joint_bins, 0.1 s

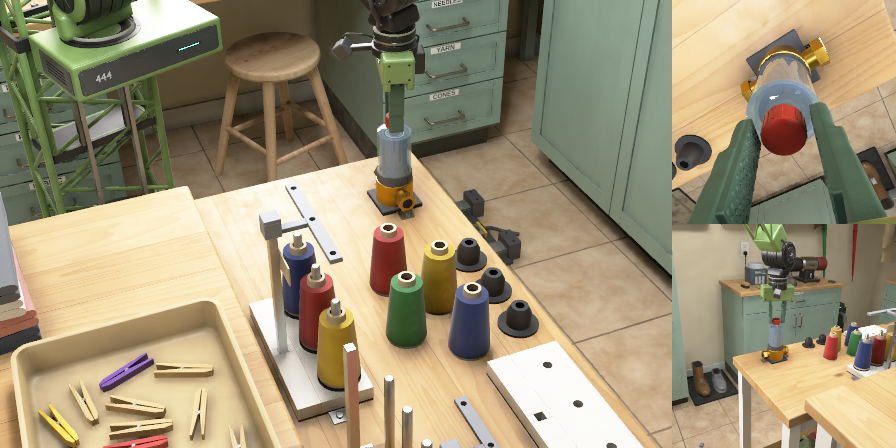R joints -8 39 96 0 46 132, 880 110 149, 0 0 -100, -82 57 0, 37. Torso joints 611. Base. Camera 1866 -764 930, -64 49 -60, 63 78 -4

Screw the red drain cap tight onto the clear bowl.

128 128 128 128 128 97 90 128 128 128 128
